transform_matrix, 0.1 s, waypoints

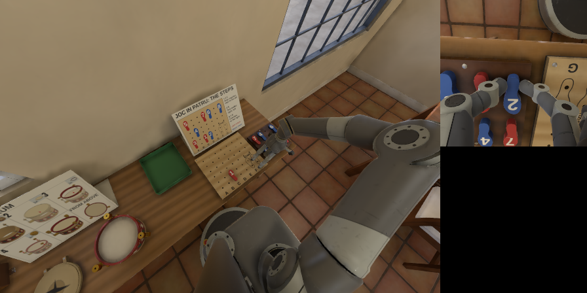R 454 366 843, -2 0 -100, -100 -5 2, 17, tips 0 -22 176, 30 119 161, 0 18 178, -30 119 161. Base. Head 56 62. Camera -24 210 1685, 26 38 -89, 83 -56 0
matrix: 0.046 -0.999 -0.016 0.454 -0.999 -0.046 -0.001 0.366 0.000 0.016 -1.000 0.843; gripper: 0.017; thumb: 0.000 -0.022 0.176; index: 0.030 0.119 0.161; middle: 0.000 0.018 0.178; ring: -0.030 0.119 0.161
base: 0.000 0.000 0.000
head: 0.978 1.090

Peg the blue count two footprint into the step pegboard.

matrix: 0.046 -0.999 -0.019 0.456 -0.999 -0.046 0.000 0.366 -0.001 0.019 -1.000 0.862; gripper: 0.002; thumb: 0.000 -0.018 0.175; index: 0.030 0.111 0.167; middle: 0.000 0.012 0.176; ring: -0.030 0.111 0.167
base: 0.001 0.000 -0.001
head: 0.976 1.089
